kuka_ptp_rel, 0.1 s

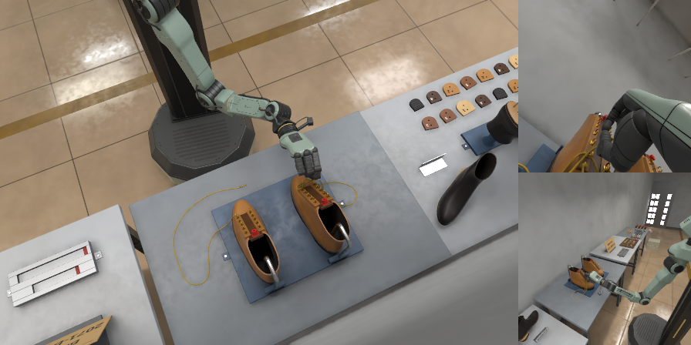R joints -40 18 105 -58 -39 43, 695 348 147, 87 7 -48, 48 10 87, 0, tips 22 47 129, 25 65 131, 8 54 76, -13 51 68. Torso joints 460. Camera 1082 100 1236, -38 8 -92, 23 97 -2

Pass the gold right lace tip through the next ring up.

PTP_REL {A1 0.32, A2 -0.42, A3 0.25, A4 0.18, A5 0.32, A6 -0.01}
